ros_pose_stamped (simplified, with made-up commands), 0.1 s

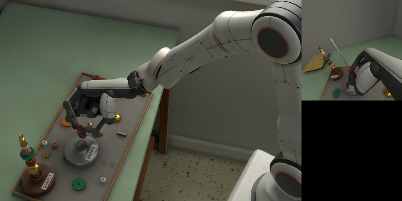R 600 118 108, 6 74 -67, 100 -7 0, 5, tips 24 48 155, 26 85 157, 9 64 89, -14 61 79, -31 59 72. Base. Camera 102 588 1144, 30 -51 -80, -86 -52 0
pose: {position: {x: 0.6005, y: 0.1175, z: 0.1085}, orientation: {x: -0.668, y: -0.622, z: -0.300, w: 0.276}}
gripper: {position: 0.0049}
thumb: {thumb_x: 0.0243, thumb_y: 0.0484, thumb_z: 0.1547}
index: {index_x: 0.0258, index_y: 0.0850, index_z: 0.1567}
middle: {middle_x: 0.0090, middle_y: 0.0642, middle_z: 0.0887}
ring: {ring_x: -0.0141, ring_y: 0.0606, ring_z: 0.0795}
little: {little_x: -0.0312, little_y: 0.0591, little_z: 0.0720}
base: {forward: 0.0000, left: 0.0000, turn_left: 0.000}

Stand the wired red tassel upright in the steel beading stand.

pose: {position: {x: 0.6004, y: 0.1241, z: 0.0967}, orientation: {x: -0.654, y: -0.601, z: -0.344, w: 0.305}}
gripper: {position: 0.0000}
thumb: {thumb_x: 0.0254, thumb_y: 0.0594, thumb_z: 0.1497}
index: {index_x: 0.0274, index_y: 0.0750, index_z: 0.1517}
middle: {middle_x: 0.0091, middle_y: 0.0642, middle_z: 0.0886}
ring: {ring_x: -0.0148, ring_y: 0.0603, ring_z: 0.0797}
little: {little_x: -0.0305, little_y: 0.0591, little_z: 0.0720}
base: {forward: -0.0001, left: 0.0000, turn_left: 0.000}
